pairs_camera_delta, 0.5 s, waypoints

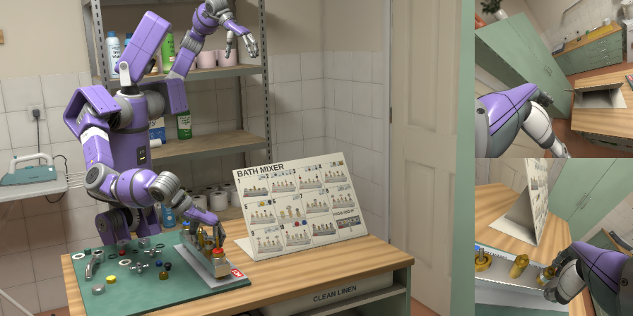R -87 257 1490, 7 97 24, 99 -9 9, 32, tips 15 24 124, 24 72 125, 6 70 125, -10 41 66. L 9 -399 1973, 6 97 24, -84 -8 54, 96, tips 15 12 123, 21 -106 124, 4 -106 125, -13 -107 122. Base. Camera 704, -7 -97 -24

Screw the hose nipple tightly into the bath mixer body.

R: position x=+7 y=-6 z=+17 rotation rx=-1.3 ry=-16.5 rz=-4.0 grip=-2 thumb thumb_x=+0 thumb_y=+0 thumb_z=+0 index index_x=+0 index_y=-5 index_z=+0 middle middle_x=+0 middle_y=-2 middle_z=+0 ring ring_x=+0 ring_y=+0 ring_z=+0 | L: position x=-1 y=-1 z=+0 rotation rx=+0.0 ry=+0.0 rz=-0.1 | base forward=+0 left=+0 turn_left=+0.0
